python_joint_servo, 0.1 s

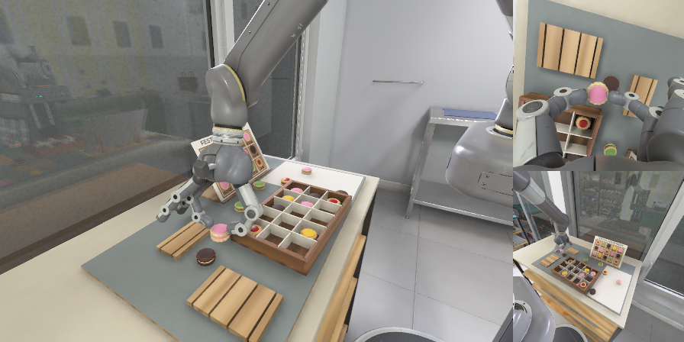R joints -61 45 -28 100 39 52 -35, 471 433 101, -7 26 -96, 93 38 3, 32, tips 0 -30 158, 30 118 162, 0 25 160, -30 117 163. Torso joints 881. Base. Camera 123 677 414, 64 -65 -41, -72 -69 -1
arm.servo_j([-1.071, 0.789, -0.493, 1.745, 0.678, 0.899, -0.609])
arm.gripper.move(0.032)
arm.move_thumb(0.000, -0.030, 0.158)
arm.move_index(0.030, 0.118, 0.162)
arm.move_middle(0.000, 0.025, 0.160)
arm.move_ring(-0.030, 0.117, 0.163)
torso.move(0.881)
base.move(0.000, 0.000, 0.000)

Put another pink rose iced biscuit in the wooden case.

arm.servo_j([-1.051, 0.713, -0.446, 1.872, 0.645, 0.858, -0.759])
arm.gripper.move(0.028)
arm.move_thumb(0.000, -0.028, 0.157)
arm.move_middle(0.000, 0.023, 0.159)
arm.move_ring(-0.030, 0.118, 0.163)
